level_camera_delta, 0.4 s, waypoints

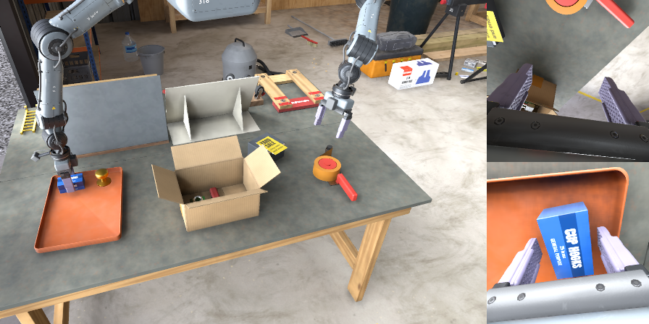R -656 966 1100, 0 100 0, -33 0 95, 78. L 313 731 1135, -20 97 -16, 62 0 -79, 94. Base. Camera 999, 1 62 79, 100 -1 0

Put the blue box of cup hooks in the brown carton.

R500500500500500500490 L500500500 B500500500
